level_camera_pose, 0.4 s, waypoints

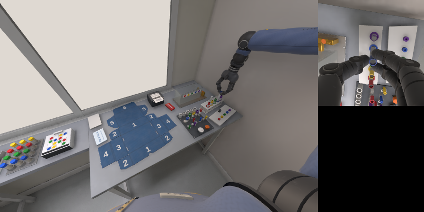R 491 511 676, -1 100 4, 52 4 -85, 3, tips 0 -14 177, 15 10 178, -15 13 178. Base. Camera 668, 0 71 71, 100 0 0
R623628419499600504552504415003t500500500i500500500m500500500 B500500500

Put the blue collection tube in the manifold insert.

R623636419497600505552506415001t500502499i500498500m500498499
